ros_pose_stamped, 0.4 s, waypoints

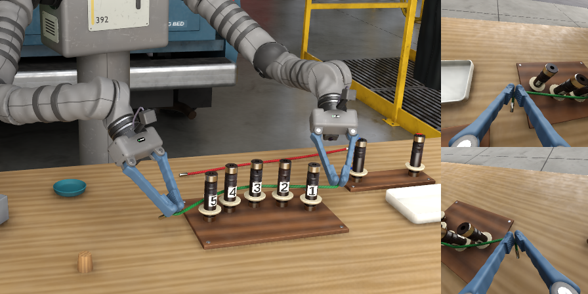R 768 -220 59, 70 20 -68, 27 -96 -1, 2. L 821 155 58, 64 -39 -66, -52 -86 1, 1. Camera 1808 -844 663, -76 53 -37, 56 83 4
right_pose: {position: {x: 0.7682, y: -0.2202, z: 0.0592}, orientation: {x: -0.908, y: -0.124, z: -0.396, w: 0.057}}
right_gripper: {position: 0.0017}
left_pose: {position: {x: 0.8211, y: 0.1548, z: 0.0579}, orientation: {x: 0.878, y: -0.243, z: 0.396, w: 0.113}}
left_gripper: {position: 0.0015}

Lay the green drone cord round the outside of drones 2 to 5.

right_pose: {position: {x: 0.7784, y: -0.2124, z: 0.0376}, orientation: {x: -0.909, y: -0.102, z: -0.403, w: 0.044}}
right_gripper: {position: 0.0000}
left_pose: {position: {x: 0.8332, y: 0.1453, z: 0.0358}, orientation: {x: 0.883, y: -0.217, z: 0.405, w: 0.098}}
left_gripper: {position: 0.0000}
